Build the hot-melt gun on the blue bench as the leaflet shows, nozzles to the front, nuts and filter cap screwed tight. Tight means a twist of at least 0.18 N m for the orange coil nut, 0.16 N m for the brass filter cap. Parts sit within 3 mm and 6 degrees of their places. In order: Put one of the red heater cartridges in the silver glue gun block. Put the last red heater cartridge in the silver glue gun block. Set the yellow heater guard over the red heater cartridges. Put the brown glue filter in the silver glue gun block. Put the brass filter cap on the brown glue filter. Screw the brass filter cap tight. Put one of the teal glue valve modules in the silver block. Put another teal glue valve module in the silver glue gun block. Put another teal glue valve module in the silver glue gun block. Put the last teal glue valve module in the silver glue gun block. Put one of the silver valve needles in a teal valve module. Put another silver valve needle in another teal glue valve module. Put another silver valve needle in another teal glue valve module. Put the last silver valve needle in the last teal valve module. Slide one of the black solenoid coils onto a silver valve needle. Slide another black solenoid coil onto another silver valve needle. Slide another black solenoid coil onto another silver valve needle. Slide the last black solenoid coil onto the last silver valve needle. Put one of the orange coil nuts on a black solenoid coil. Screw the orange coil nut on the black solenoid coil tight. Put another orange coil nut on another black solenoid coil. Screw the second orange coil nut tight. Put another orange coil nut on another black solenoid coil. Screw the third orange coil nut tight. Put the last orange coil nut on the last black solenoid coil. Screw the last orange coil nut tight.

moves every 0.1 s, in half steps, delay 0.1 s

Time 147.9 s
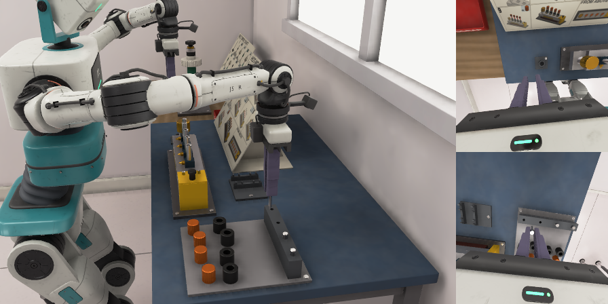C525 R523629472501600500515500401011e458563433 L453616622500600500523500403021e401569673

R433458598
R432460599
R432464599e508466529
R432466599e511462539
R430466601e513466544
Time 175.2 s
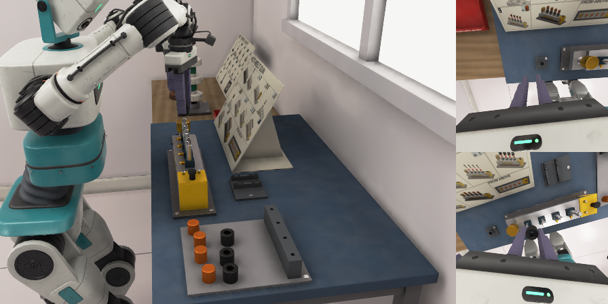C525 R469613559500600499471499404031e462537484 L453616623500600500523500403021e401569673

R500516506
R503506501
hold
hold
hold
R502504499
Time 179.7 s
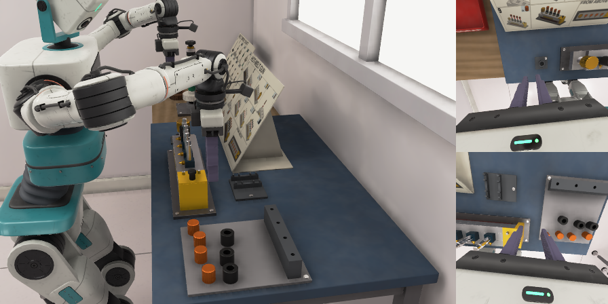C525 R491630486499600501509501400049e450560426 L453616622500600500523500403021e401569673

R530554401497490499500
R528556406
R523550425
R516538453
R510524478
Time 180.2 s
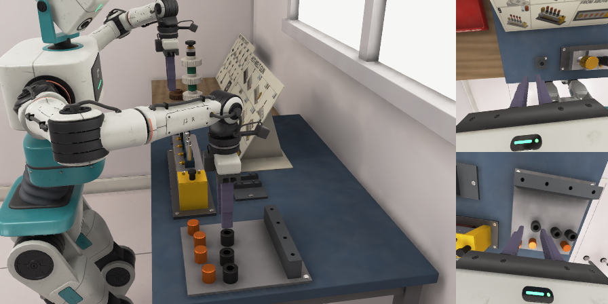C525 R499645462499600500515501401046e440571416 L453615622500600500523500403021e401569673

R504510492
hold
hold
hold
hold
R501508502
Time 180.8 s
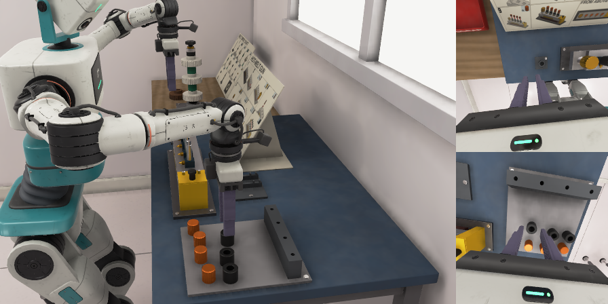C525 R499647460500600500515500401046e440572415 L453616622500600500523500403021e401569673

R501518502
R501528502
R500532500e503500501
R500528500
R503520501502500499460
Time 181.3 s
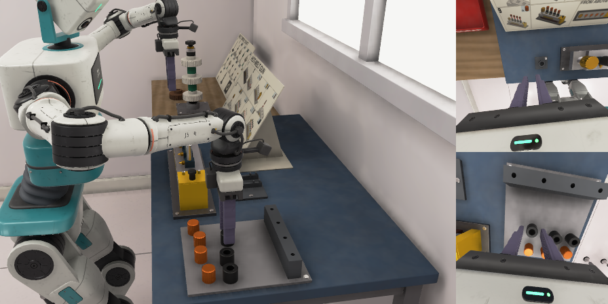C525 R499653460500600500515500401046e441573415 L453615622500600500523500403021e401569673

R500512500500500500460
R499504498500500500460
R500500500500500500464
R500500500
hold
R500498500
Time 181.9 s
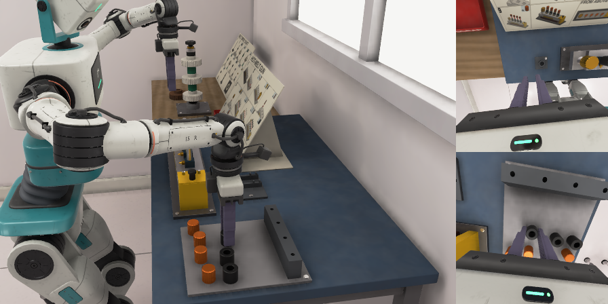C525 R500655460500600500515500401031e441573416 L453616622500600500523500403021e401569673

R499482503
R496462508
R490438528
R484420552
R478416573
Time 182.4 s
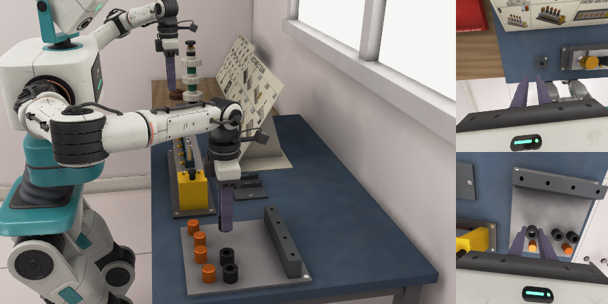C525 R498645465500600500515500401031e441572416 L453615622500600500523500403021e401569673

R471424585e527454531
R468432593
R467438597
R466444602
R467448604e535448560
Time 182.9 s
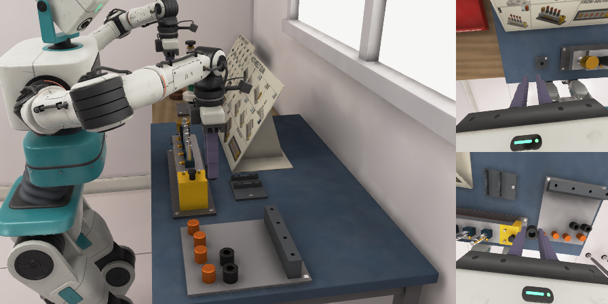C525 R490625490500600499515499401031e449560425 L453616622500600500523500403021e401569673

R466452606
R464454607
R464460607
R464464609e524458585
R465472611e520460592
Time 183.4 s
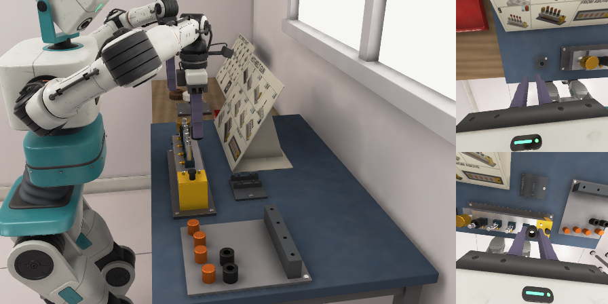C525 R480613519500600499515499401031e459547445 L453616622500600500523500403021e401569673

R464482613e517468596
R467500604e515482590
R472518587e513494578
R482530554
R494532519
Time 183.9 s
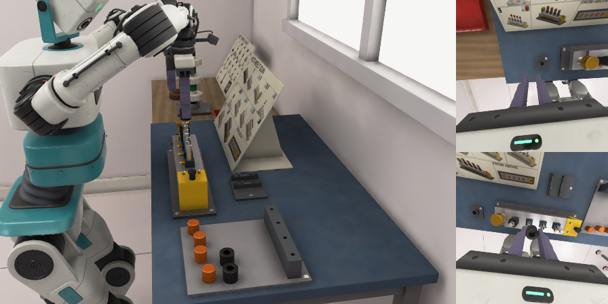C525 R471612547500600499515499401031e463539471 L453616623500600500523500403021e401569673

R501520502
hold
hold
hold
hold
R500504500
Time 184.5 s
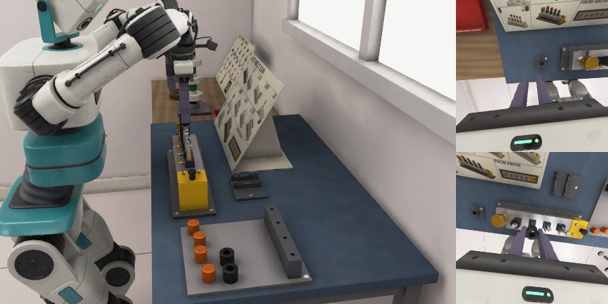C525 R471616548500600500515500401031e465541473 L453616622500600500523500403021e401569673

R500510500
R502514499
R502516499
R499522498
R499530498
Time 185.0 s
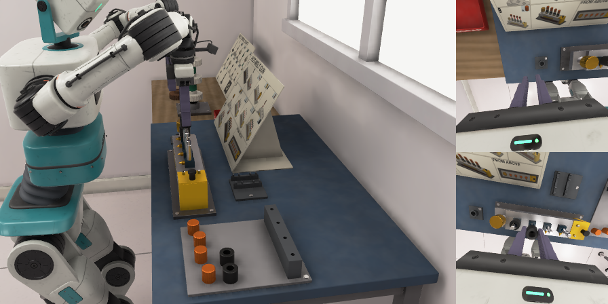C525 R471618548500600500515500401031e465542473 L453616622500600500523500403021e401569673

R500534500
R501534502
R500534500e503506503
R500532500
R500522500
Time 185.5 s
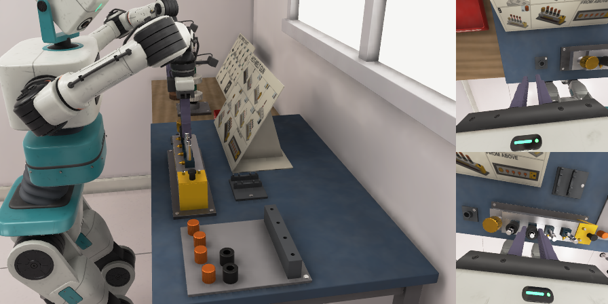C525 R471628547500600500515500401031e467545474 L453616622500600500523500403021e401569673

R500514500
hold
hold
R500502500500500500515
R500502500500500500510
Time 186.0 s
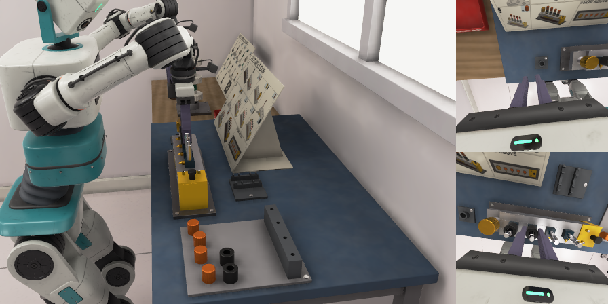C525 R471631548500600500515500401031e468546475 L453615622500600500523500403021e401569673

hold
hold
hold
hold
R500498500
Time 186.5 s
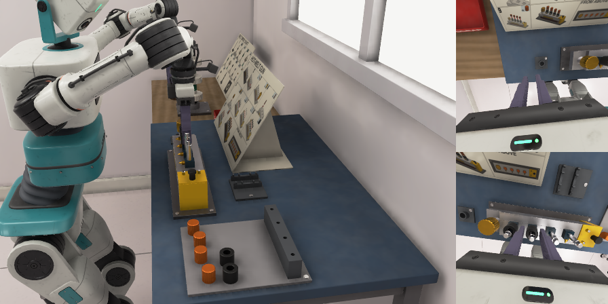C525 R471631548500600500515500401041e468547475 L453616622500600500523500403021e401569673

R500482500
R501462497
R504438482
R510424461
R520438426e475484426
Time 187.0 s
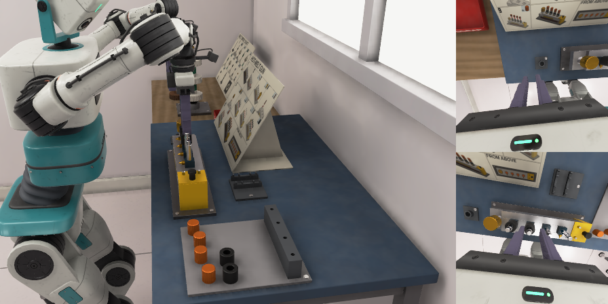C525 R472621545500600500515500401041e466544472 L453616623500600500523500403021e401569673

R527464398500500500500e472498404
R531488384e472516396
R532502382e470530398
R532514382e466536404
R532522382e462540411
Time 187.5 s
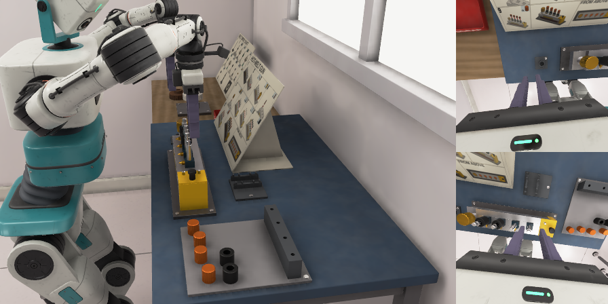C525 R479614516500600501515501401041e458546446 L453616622500600500523500403021e401569673

R530528382e458544419
R531532384e456548426
R532536386e455548435
R532540386e456550443
R530542387e454546450
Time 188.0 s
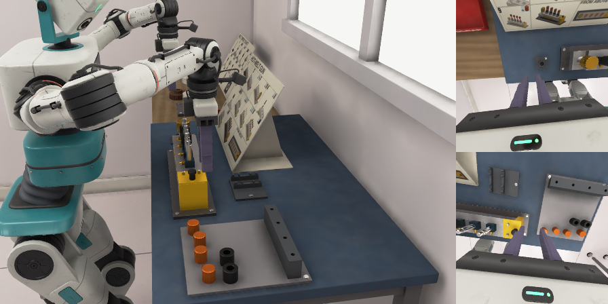C525 R488623484500600501515501401041e446558423 L453616622500600500523500403021e401569673

R530546389
R531550391
R530554393
R528558400
R525562411
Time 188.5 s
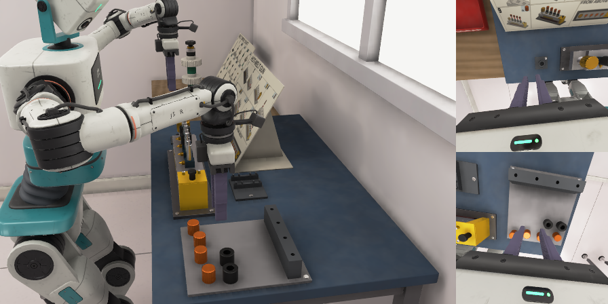C525 R496636454499600501515501401041e434571412 L453616622500600500523500403021e401569673

R518554439
R509538470
R505520490
R501506497
hold
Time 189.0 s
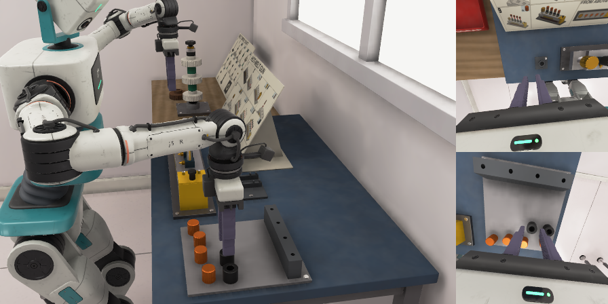C525 R499647442500600500515500401041e431576410 L453616622500600500523500403021e401569673

hold
hold
R501508502
R503518501
R502528499
R500532500
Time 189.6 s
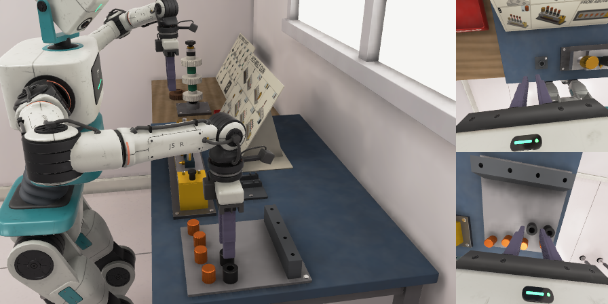C525 R499649442500600500515500401041e431576410 L453616622500600500523500403021e401569673

R500528500e503500501
R500522500500500500460e503498501
R501512502e503498501
hold
hold
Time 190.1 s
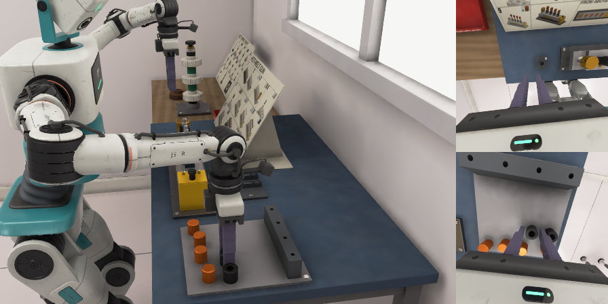C525 R499655442500600500515500401033e432577410 L453615622500600500523500403021e401569673

hold
hold
R500496500
R497486505
R495472516
R487454544
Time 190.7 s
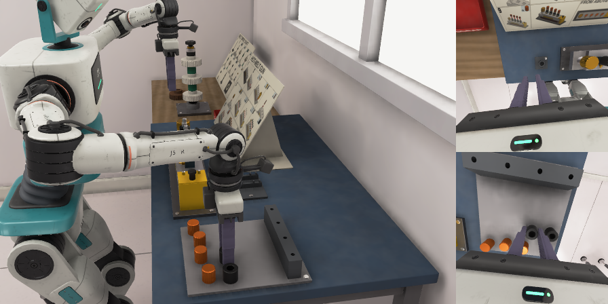C525 R499653443500600500515500401031e432576410 L453616622500600500523500403021e401569673

R480442572
R475438589
R471438598e530464522
R470440601e534458527
R470440601e539456534
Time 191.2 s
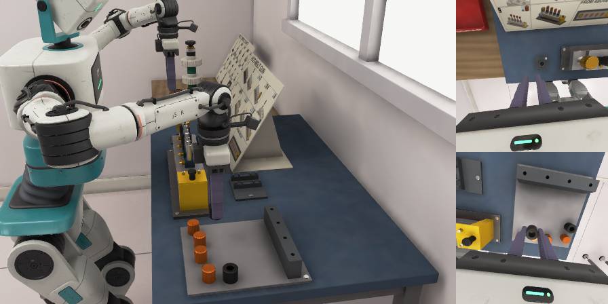C525 R493637465501600499515499401031e437571413 L453616622500600500523500403021e401569673

R471442602e544454542
R469446603e544452549
R470448605e544450555
R470450607e542448562
R470452607e540450571
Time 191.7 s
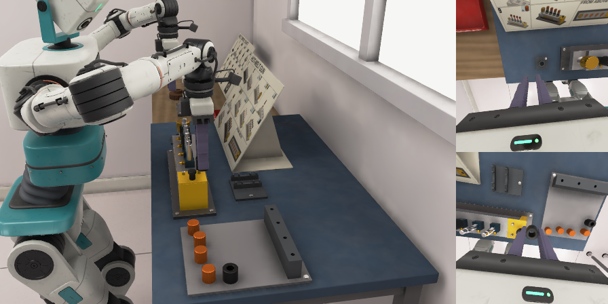C525 R484622494500600499515499401031e449557426 L453615622500600500523500403021e401569673

R468454607e536452577
R469458609e532452584
R469466609e527458588
R471486602e524470585
R477506588e523482575
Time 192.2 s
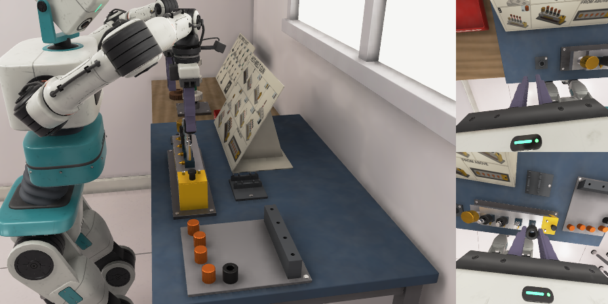C525 R475611524500600499515499401031e458543449 L453616622500600500523500403021e401569673

R486520553
R494528521
R499520503
hold
hold
